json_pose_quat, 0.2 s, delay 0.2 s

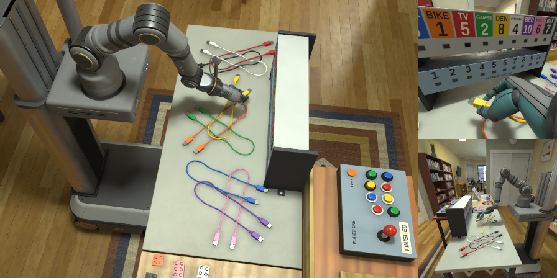R 513 81 72, 47 55 -69, 75 -66 0, 4, tips 13 28 104, 13 52 105, 5 37 56. Base. Camera 495 -831 1262, -6 51 -86, 99 12 0
{"arm": {"position": [0.513, 0.081, 0.072], "rotation": [0.164, -0.837, -0.380, -0.358], "gripper": 0.004, "thumb": [0.013, 0.028, 0.104], "index": [0.013, 0.052, 0.105], "middle": [0.005, 0.037, 0.056]}, "base": [0.000, 0.000, 0.000]}

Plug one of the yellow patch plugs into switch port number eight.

{"arm": {"position": [0.514, -0.033, 0.083], "rotation": [0.067, -0.908, -0.161, -0.380], "gripper": 0.000, "thumb": [0.014, 0.038, 0.101], "index": [0.014, 0.042, 0.102], "middle": [0.005, 0.038, 0.053]}}
